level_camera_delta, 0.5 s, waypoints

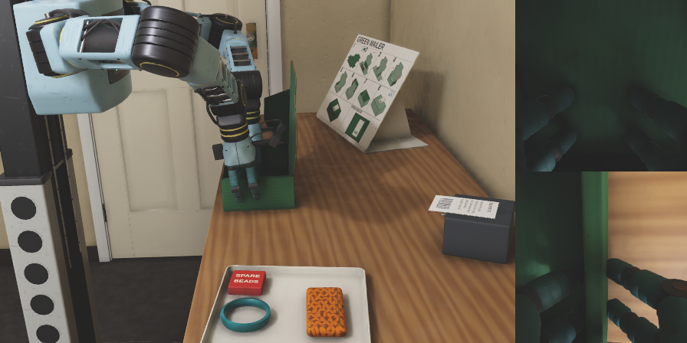R -44 493 1215, 14 99 8, -1 8 -100, 4, tips 19 -11 130, 19 9 131, -19 10 130, -19 -10 131. L -41 509 1378, -1 100 0, -2 0 -100, 41, tips 19 28 131, 19 -29 131, -19 -28 131, -19 28 131. Base. Camera 534, -2 34 94, 100 5 0

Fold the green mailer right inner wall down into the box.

R494498499500500500496t500512495i500481490m500484492r500518491 L494498499500500500499t500499500i500500500m500500500r500500500 B507501501
